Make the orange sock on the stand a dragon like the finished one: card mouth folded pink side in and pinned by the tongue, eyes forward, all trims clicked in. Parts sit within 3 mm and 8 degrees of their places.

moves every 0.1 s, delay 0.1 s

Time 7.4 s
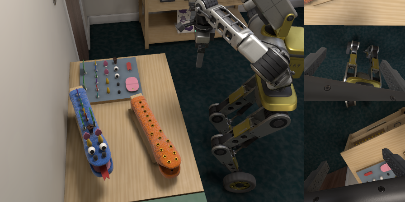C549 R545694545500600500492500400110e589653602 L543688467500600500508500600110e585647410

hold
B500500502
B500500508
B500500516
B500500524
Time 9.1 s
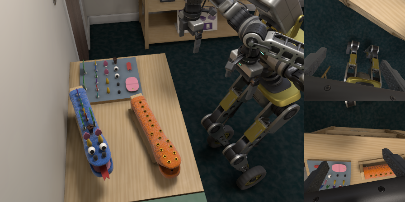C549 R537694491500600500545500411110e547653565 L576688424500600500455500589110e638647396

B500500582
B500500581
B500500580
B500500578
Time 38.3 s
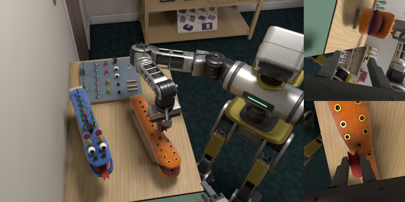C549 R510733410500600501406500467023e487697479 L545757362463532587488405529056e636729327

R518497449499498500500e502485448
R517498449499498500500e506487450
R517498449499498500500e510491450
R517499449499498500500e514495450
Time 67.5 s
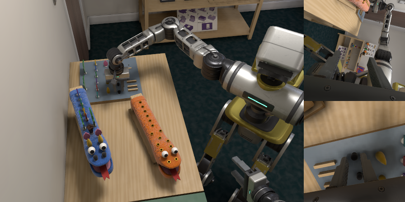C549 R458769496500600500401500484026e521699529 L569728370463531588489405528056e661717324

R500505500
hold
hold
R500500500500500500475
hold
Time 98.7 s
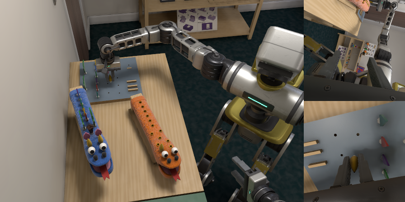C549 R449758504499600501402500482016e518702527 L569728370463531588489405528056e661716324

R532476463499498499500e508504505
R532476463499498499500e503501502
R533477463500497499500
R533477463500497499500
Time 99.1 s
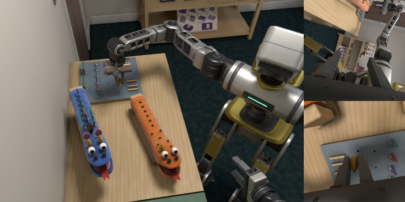C549 R463747488499600500402500479016e521703529 L569727370463531588489405528056e661716324

R532476463500497500500
R533476463499497499500
R533476462499497499500
R532478460500497499500
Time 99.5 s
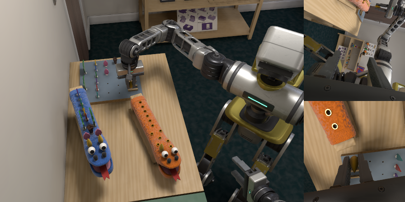C549 R477737472499600501403499474016e519702528 L569728370463531588489405528056e661716324

R531482458500497499500
R529487456499497499500
R528492454499497499500
R526498452500497500500
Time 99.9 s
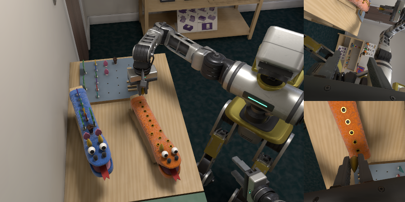C549 R490729454499600500405500470016e508699519 L569728370463531588489405528056e661716324

R525502451500497500500
R524503451499497499500
R524503451499497499500e477491451
R523502452500498500500e481488447
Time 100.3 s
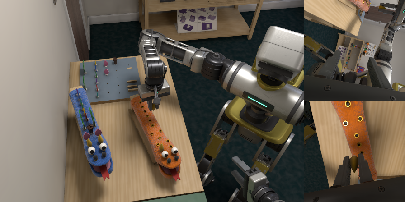C549 R501729432500600501406500466016e494696500 L569728370463531588489405528056e661716324

R523502452500498501500
R523503452499498500500
R522503454499498500500
R518502463499498500500
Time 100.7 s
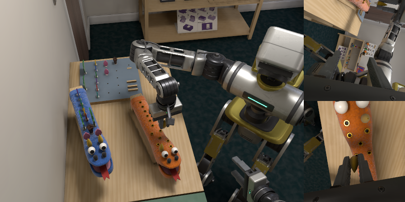C549 R511730411499600501407500463016e487692476 L569728370463531588489405528056e661716324

R514502473
R507501486
hold
R500500500
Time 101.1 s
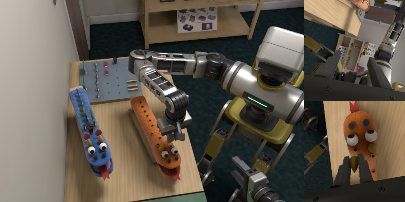C549 R517731398499600500408499461016e487691462 L569728370463531588489405528056e661716324

hold
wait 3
R499499501
hold
R500500500
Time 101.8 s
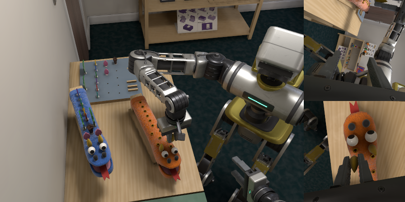C549 R517731398499600500408499461016e487691462 L569728370463531588489405528056e661716324

hold
hold
R499511499501500499500
R499522498
R499522498
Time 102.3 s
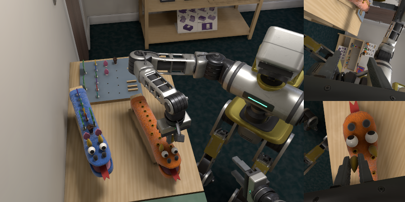C549 R517734398500600501408501461016e486692462 L569728370463531588489405528056e661716324

R500516499
R500516500
R500518501
R500515500
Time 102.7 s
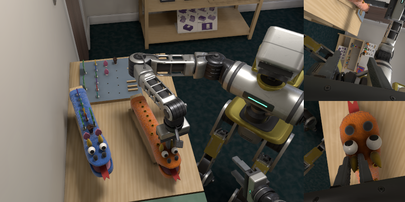C549 R516740398500600500408500461016e486695462 L569727370463531588489405528056e661716324

R500514500
R500507500
R500500500
R500499500
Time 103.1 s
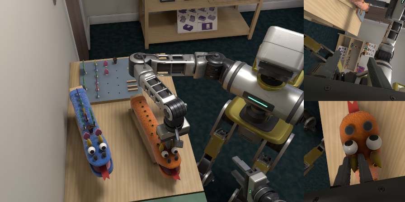C549 R516740398500600500408500461016e486696462 L569728370463531588489405528056e661716324

hold
hold
hold
R500500500501500500510
R500501500501500500509
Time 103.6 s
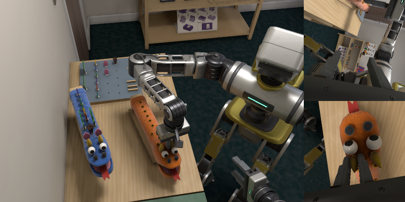C549 R516740398500600500408500461016e486696462 L569727370463531588489405528056e661716324

R500500500
R501498500500500499500
R501490500
R500481500e501487500
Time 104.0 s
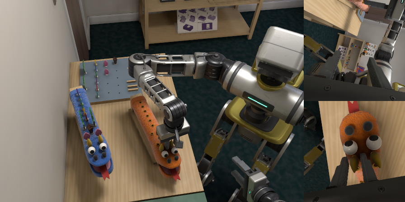C549 R517740398500600501408501461025e486695462 L569728370463531588489405528056e661716324

R500473500e501485499
R500469500
R500473500
R500480500
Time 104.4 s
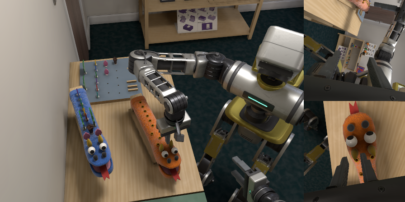C549 R517729398500600501408501461025e487690461 L569727370463531588489405528056e661716324

R499489500
hold
R500500500
hold
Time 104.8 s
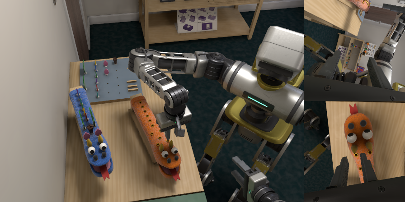C549 R516723398500600501408501461025e487688460 L569728370463531588489405528056e661716324

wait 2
B500500503
B500500510
B500500521
B500500532
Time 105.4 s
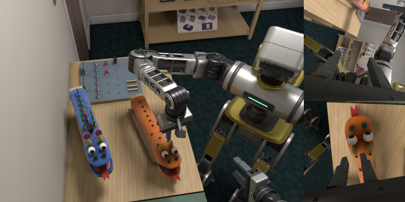C549 R517724396500600501409501459025e487688459 L570728369461531587488405528056e662716325

R501500499 B500500542
L501500500 B500500551
B500500559
B500500565
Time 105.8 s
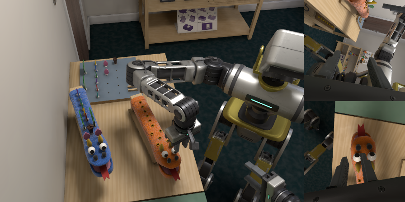C549 R525724383500600501415501447025e486688443 L580728364450531581484405526056e676716332

B500500571
B500500575
L501500499 B500500577
B500500578
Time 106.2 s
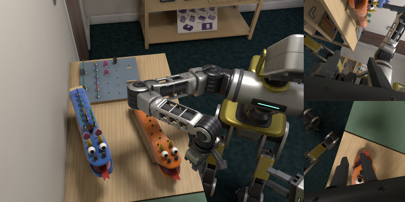C549 R539724365500600501429501430025e488688416 L598728359433531568479405522056e698716348

L500500500 B500500577
B500500575
B500500571
B500500565
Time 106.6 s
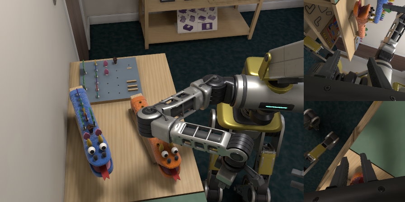C549 R559724351500600501447501415025e497688388 L617728358419531550474405516056e717716371

B500500558
B500500550
L499500500 B500500541
B500500532
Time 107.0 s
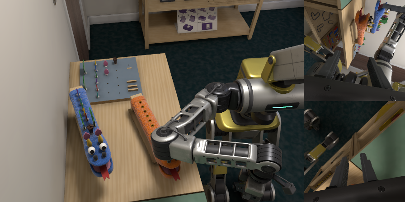C549 R575724343499600501462501407025e508688368 L631728361412530536472405512056e728716392

B500500521
B500500510
R499500500 L499500500 B496500502
B486500499
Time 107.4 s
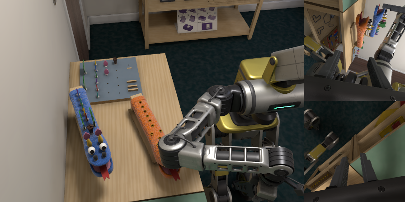C549 R580724341499600501468501405025e514688361 L635728362410530531471405510056e731716400

B473500499
B461500500
B451500500
B444500500
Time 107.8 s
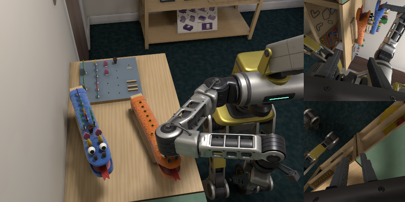C549 R578724354499600501467501406025e512688371 L633728375410530531471405510056e729716410

B439500500
B437500500
B438500500
B442500500
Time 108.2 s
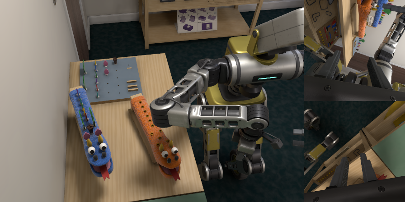C549 R574723381500600501467501406025e508688397 L629728402410531531471405510056e726716436

B448500500
B456500500
B467500500
B479500500
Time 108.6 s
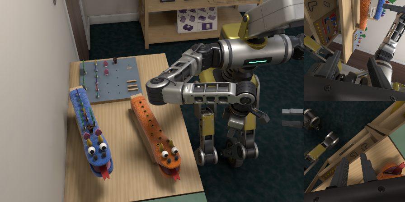C549 R570723403500600501467501406025e504688421 L626727424410531531471405511056e722716459

B491500499
B499500494
B501500483
B501500470
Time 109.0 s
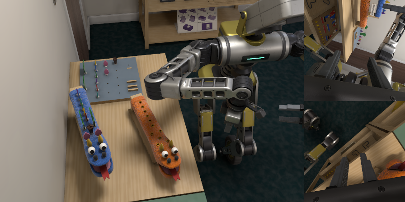C549 R569724407499600501466501406025e503688427 L624728426410530532471405511056e721716464

R499500501 B500500457
R499500500 L499500500 B499500446
R499500500 B499500438
L499500500 B500500431
